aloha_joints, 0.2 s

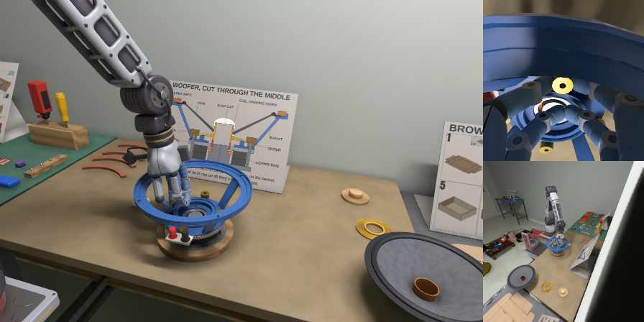R joints 33 13 132 -16 28 -32, 644 -255 82, 5 -19 -98, 97 22 0, 17, tips 19 -17 146, 18 16 147, -18 7 147, -18 -5 147. Torso joints 330. Base. Camera 109 -533 488, 87 21 -45, 26 -96 5
[0.570, 0.234, 2.296, -0.286, 0.487, -0.551, 0.13, 0.019, -0.017, 0.146, 0.018, 0.016, 0.147, -0.018, 0.007, 0.147, -0.018, -0.005, 0.147, 0.330, 0.000, 0.000, 0.000]

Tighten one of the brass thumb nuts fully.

[0.565, 0.236, 2.293, -0.301, 0.501, -0.465, 0.00, 0.019, 0.013, 0.130, 0.018, -0.025, 0.119, -0.018, -0.034, 0.115, -0.018, 0.036, 0.114, 0.330, 0.000, 0.000, 0.000]
